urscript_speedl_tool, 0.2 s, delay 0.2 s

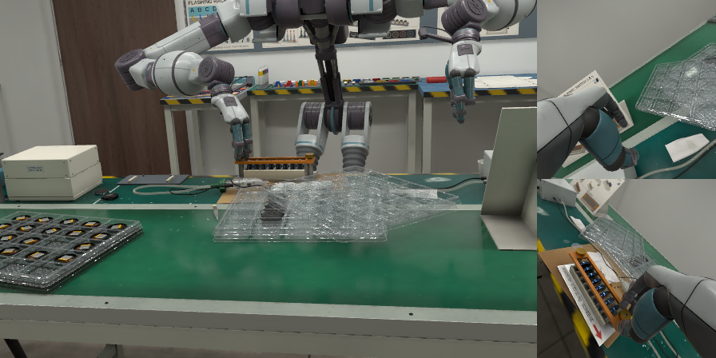R -104 355 1561, 1 100 0, 31 0 -95, 19, tips 21 38 153, 34 78 155, 9 76 155. L 440 233 1311, 0 100 -1, 18 1 98, 30, tips 22 -23 153, 22 -92 155, 9 -54 92. Base. Camera 441, -2 27 96, 100 6 0

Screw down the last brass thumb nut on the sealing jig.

speedl(in_tool([0.001, 0.000, 0.002, 0.02, -0.01, -1.30]), a=5) # right
rq_move(195) # right
set_thumb([0.000, -0.024, 0.000]) # right
set_index([0.000, 0.018, 0.000]) # right
set_middle([0.000, 0.024, 0.000]) # right
speedl(in_tool([0.000, 0.000, 0.000, 0.00, 0.00, 0.00]), a=5) # left
rq_move(191) # left
set_thumb([0.000, 0.000, 0.000]) # left
set_index([0.000, 0.000, 0.000]) # left
set_middle([0.000, 0.000, 0.000]) # left
set_base([0.000, 0.000, 0.00])
